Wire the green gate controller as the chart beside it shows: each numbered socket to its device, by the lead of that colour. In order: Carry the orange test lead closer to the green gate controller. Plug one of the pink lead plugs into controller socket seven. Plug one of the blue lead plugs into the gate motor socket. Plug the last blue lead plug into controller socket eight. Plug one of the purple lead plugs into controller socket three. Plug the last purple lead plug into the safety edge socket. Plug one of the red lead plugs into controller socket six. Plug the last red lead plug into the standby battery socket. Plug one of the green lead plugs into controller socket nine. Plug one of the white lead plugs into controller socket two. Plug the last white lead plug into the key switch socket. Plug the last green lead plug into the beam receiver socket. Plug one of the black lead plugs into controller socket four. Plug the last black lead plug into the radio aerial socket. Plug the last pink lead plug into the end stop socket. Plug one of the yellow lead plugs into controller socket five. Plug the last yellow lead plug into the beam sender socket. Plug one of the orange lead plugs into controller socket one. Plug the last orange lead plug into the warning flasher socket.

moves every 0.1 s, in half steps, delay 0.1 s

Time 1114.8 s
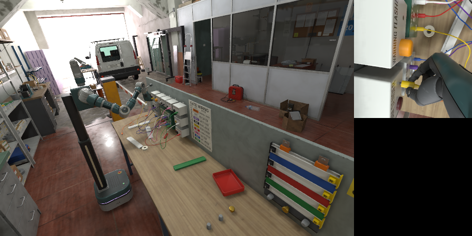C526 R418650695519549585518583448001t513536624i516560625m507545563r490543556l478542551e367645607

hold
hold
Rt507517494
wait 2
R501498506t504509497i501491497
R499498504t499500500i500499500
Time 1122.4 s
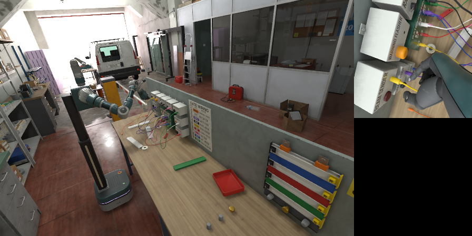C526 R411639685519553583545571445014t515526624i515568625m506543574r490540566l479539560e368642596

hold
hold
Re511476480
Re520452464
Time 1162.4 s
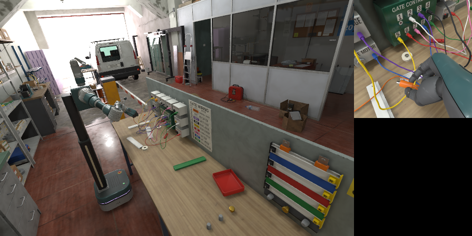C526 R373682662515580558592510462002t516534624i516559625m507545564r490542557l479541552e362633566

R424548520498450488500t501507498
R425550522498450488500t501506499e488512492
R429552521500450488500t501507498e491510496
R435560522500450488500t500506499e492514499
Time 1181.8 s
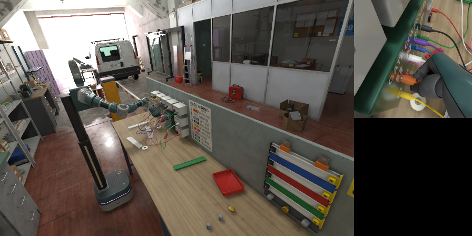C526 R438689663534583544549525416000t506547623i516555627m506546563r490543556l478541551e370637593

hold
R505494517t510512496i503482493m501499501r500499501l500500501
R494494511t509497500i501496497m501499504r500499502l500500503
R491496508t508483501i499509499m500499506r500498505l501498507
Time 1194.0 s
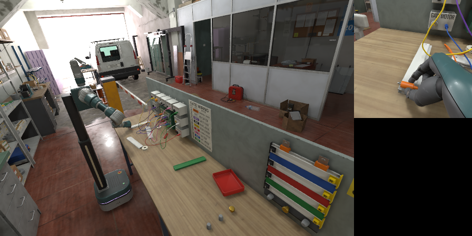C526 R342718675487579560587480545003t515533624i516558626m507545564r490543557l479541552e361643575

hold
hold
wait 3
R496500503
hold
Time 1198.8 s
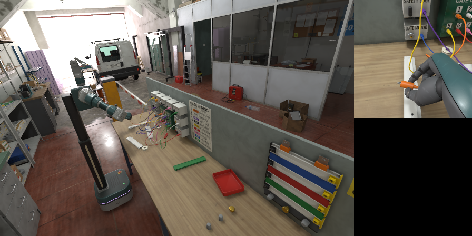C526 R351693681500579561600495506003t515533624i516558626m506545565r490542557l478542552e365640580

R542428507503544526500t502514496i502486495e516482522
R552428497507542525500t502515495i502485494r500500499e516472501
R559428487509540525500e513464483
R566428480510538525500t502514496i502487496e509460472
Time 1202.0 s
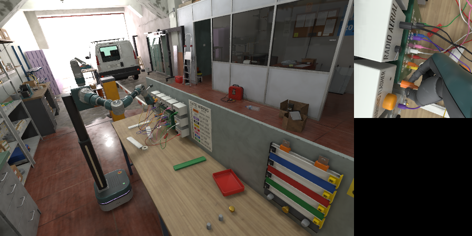C526 R429649663522557579534572439003t515534624i516559626m507545565r490543558l478541552e370619570

R514500510490502514500
R510500510
R505498507
R503498504
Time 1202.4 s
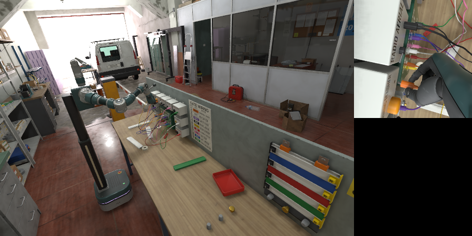C526 R432650665518562576527571435003t515534624i516559626m507545565r490543558l478541552e372619577

R500498502
hold
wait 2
R498498500
R500498502
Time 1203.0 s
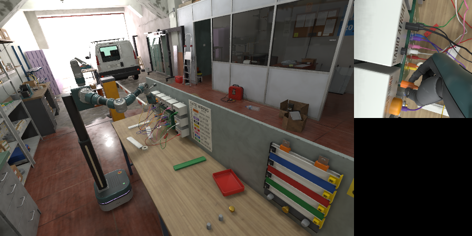C526 R433650665518562576527571435003t515534624i516559626m507545565r490543558l478541552e373619578

R503498504
R503498506
R501498504
hold
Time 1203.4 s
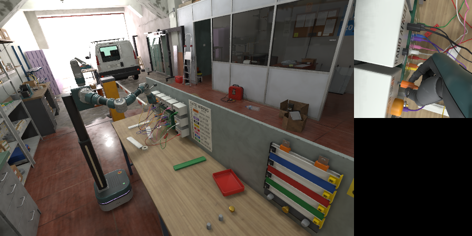C526 R434650665518562576527571435003t515534624i516559626m507545565r490543558l478541552e373619578

Rt502508498i502490497
Rt501506499i501492498m500500499l500501500
Rt502508498i502490497
R501498504t502512496i502486495r500500499
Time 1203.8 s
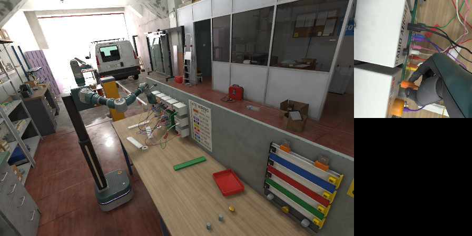C526 R434650665518562576527571435003t515534624i516559626m507545565r490543558l478541552e373619579

Rt503515495i503484494m500500499l500500499
R503498506t503516494i503482493
R503500506t503518494i503481492r500501499
R503500506t503519494i503480492m500500499
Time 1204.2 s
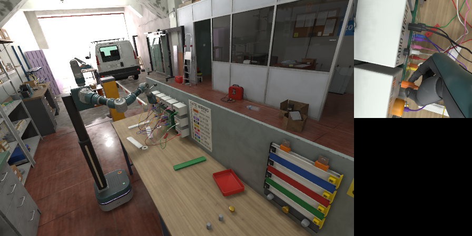C526 R434650666518562576527571435002t514534624i516558626m507545564r490542557l478541552e373619579

R503498506t505519494
R503498506
hold
hold
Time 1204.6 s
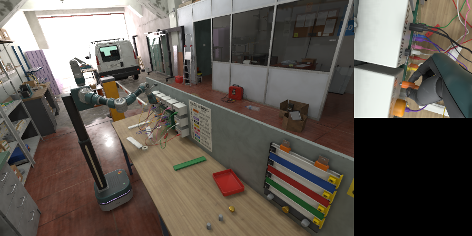C526 R435650666518563576527571435002t513535624i516558626m507545563r490543556l478541551e374619580

hold
R503496506
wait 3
R501496506t504509497i502490496
R499496504t501500500i500499500
Rt500499500i500501500
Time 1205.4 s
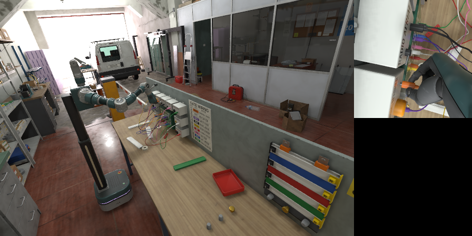C526 R435650666518563576527571435002t513535624i516559626m507545563r490543556l478541551e374619580

R496498503502500500500t500498500i500501500
R479502498504490497500t500498500i500501500
R462508493505482493500t500497500i500502499
R464514500t501496500i499505499m500499504r500498503l500500501
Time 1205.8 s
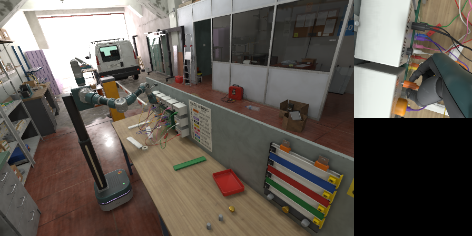C526 R434650667517562577529572437005t513533624i515562626m507545563r490543556l478541551e373619579

R476518512502494498500r500499503l501498505
R489514516t502498500i500502500m500498505r500498506l500499504
Rm499500506l500499502
Rr500500504l501499503
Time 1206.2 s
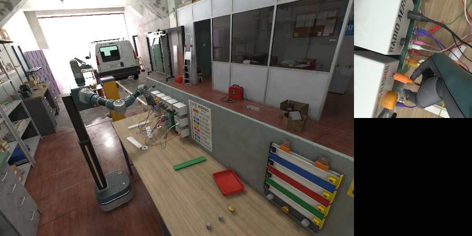C526 R429653668513560579535572440010t514529624i515566625m507543567r490542560l478540555e372621576

Rm500501504r500500502l501499504
Rr500500502
Rm500500502
Rm500500502r500500502
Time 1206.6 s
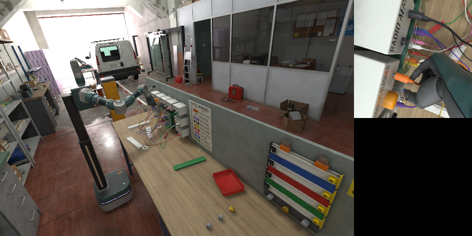C526 R429653667513560579535572440010t515529624i515566625m507544572r490541564l479539559e372621576

R498498500r500499501
Rr500499501
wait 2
R496498501t500502500i500497500
Rt500504500i500495500
Ri500495500
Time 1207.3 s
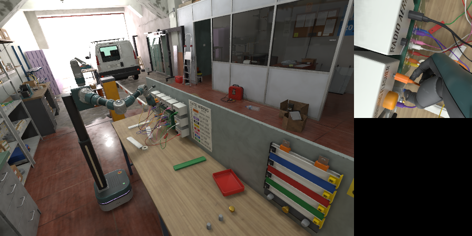C526 R430653667513560579535572440010t515529624i515565625m507543574r490540566l479539559e372621576

Rt500503500i500495500
Rt500503500i501495500
Rt500503500i501495500
Rt500503500i501494500
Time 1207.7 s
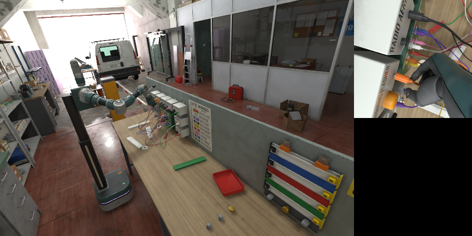C526 R430653667513560579535572440002t515533624i516559626m507544574r490540566l479539559e372621576

Rt500503500i500495500
Rt500503500i500495499
Rt500504500
R496498501t500504500i501495498
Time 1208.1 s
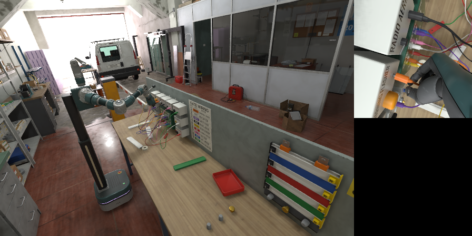C526 R430653667513560579535572440000t515537624i516553626m507544574r490540566l479539559e372621576

R495496497t500504500i501496499
R495496493t500505500
R497494492t500506500
R501494496t500507500
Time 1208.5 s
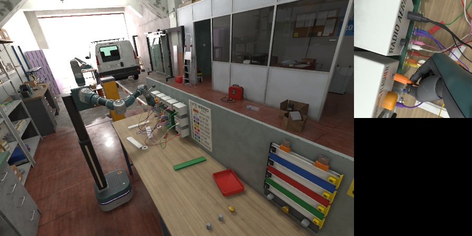C526 R429653667513560579535572440000t515539625i517551625m507544574r490540566l479539559e371621575

R504496501t500507499
R505498507i500499500
R506498509t501510496i501491497m500500499r500500499
R508498509t502515494i502484494m500500497r500500497l500500498
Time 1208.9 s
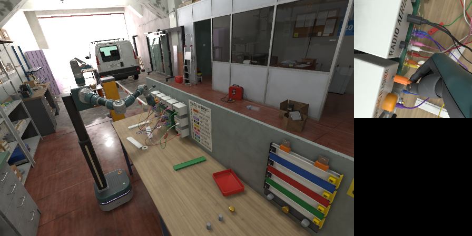C526 R430652666513560579535572440000t514543625i517553626m507544574r490540566l479539559e371621575

R507500507t504520492i504478491l501500497
R508498509t504520493m500500497r500500497e503494506
R508498509m500500497r500500497l501501497
R508496511m500500497r500500497
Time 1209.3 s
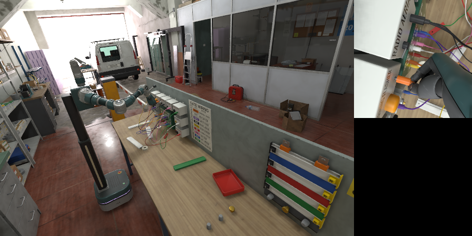C526 R431653667513560579535572440000t511545624i516553626m507544571r490540563l479539557e372620577

Rm500500497r500500497l500500498
Rm500500497r500500497l500500498
Rm500500497l500500498
Rm500500497r500501498l500501498
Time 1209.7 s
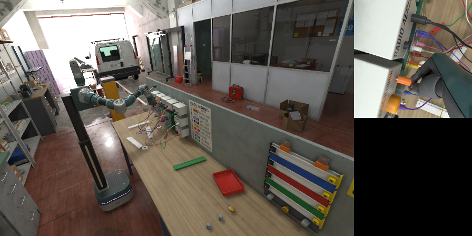C526 R432653667513560579534572439000t510546624i516553626m507544568r490540559l479540554e372620578

R505492507m500500497
R512490510m500500497r499501499l500501499
R517486513501498496500r499501499l500501499
R519484513m500500497
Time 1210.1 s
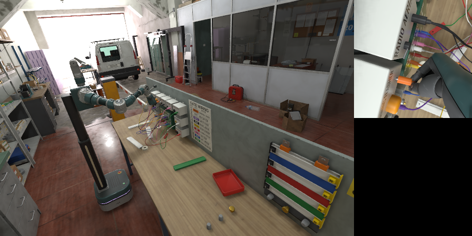C526 R432653667513561578534572439000t510546624i516553626m506545565r490541557l479541552e373620578

R518484511r500501499l500501499
Rr500501499
Rr500502499
hold
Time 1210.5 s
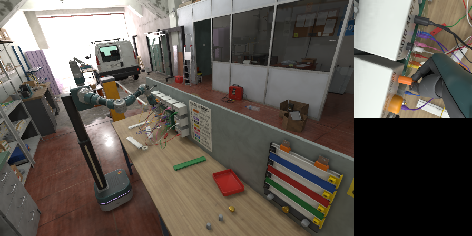C526 R433652668513561579535571439000t510546624i516554626m506545564r490543556l478542551e373620579

hold
R507490507
R503490504t506512495i503482493m500499501r500499501l501499501
R503490504t505497500i501496498m500499504r500499502l501498503
R502490502t504484500i499510499m500499508r500497506l501498507
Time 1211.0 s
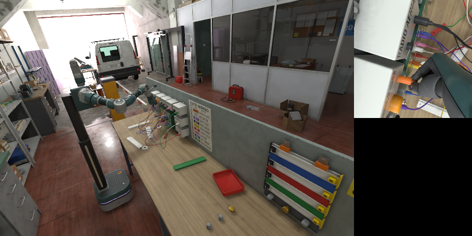C526 R433652668513560579535571440000t510546624i516554626m506545564r490543556l478541551e373620578

R507480493t505481500i499514499m500499505r500498506l500499505
R504470479500500498500t504483500i499515499m500500503r500499504
R492462465497500492500t501492500i499508500m500500502r500500502l500500502
R476456460493500485500i500502500r500500502
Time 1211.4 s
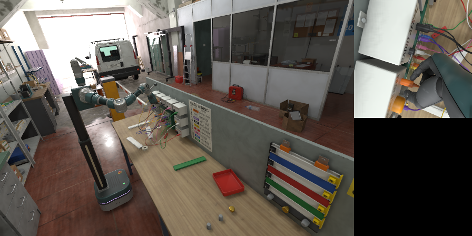C526 R435648665514560579536571440014t515527624i515568625m506544570r490540562l478540557e373619577

R462456460488502478500i500499500m500500502r500500502l500500502
R457458463488502476500i500498500m500500502r500500502
R463468472489502482500r500500502
R474476480492500487500m500500502l501499501
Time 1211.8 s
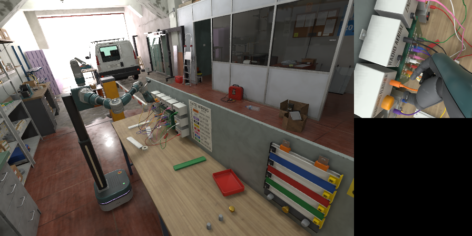C526 R428639656524563574546560434014t515526624i515568625m507544573r490540565l478540559e369615568

R484488491495500493500
hold
R496498501
hold
R494496499t500496500i500504500
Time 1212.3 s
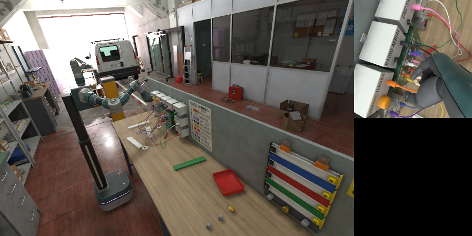C526 R426637654527564572548556432014t515526624i515568625m507544574r490540566l479539560e368614565

R477488488506498497500t500491500i500509500
R459478473509494494500
R439468456513490494500e452474423
R427464446517488493500e432462406
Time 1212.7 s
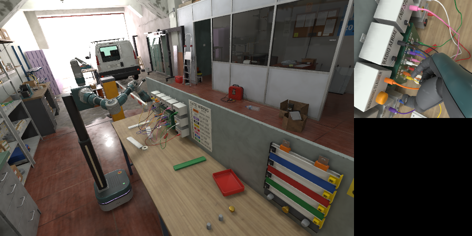C526 R421634651527560575551557436026t515518624i515576625m507544575r490540566l479539560e365613560

R423460445519488493500
R424460449517488493500
R436468459513490494500
R454476472511492494500
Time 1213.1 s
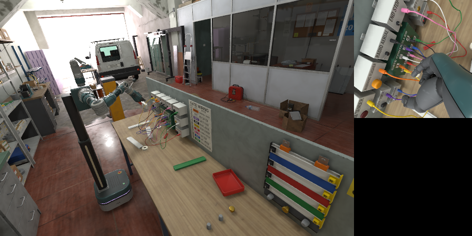C526 R405626639523549584559562448028t515517624i515576625m507544575r490540566l479539560e350604541

R475488486
hold
hold
hold
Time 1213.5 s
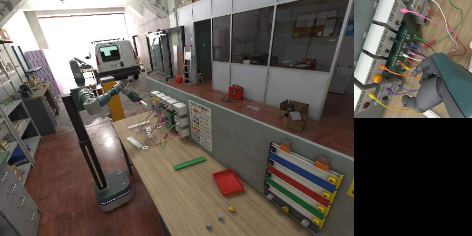C526 R401624636522545586561562452028t515517624i515576625m507544575r490540566l479539560e341599534

hold
hold
hold
hold
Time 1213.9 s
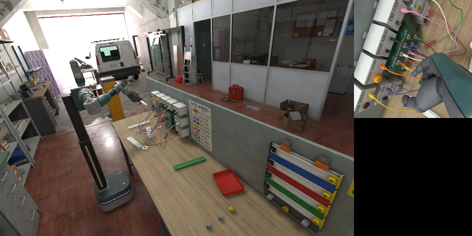C526 R401624636522545586561562452028t515517624i515576625m507544575r490540566l479539560e341600534

hold
hold
hold
hold
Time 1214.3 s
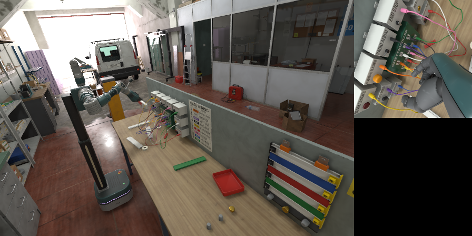C526 R401624636522545586561562452028t515517624i515576625m507544575r490540566l479539560e341600534

hold
hold
hold
hold
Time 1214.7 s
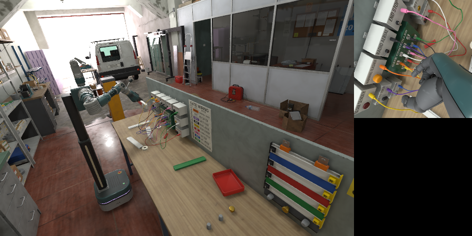C526 R401624636522545586561562452028t515517624i515576625m507544575r490540566l479539560e341600534

done
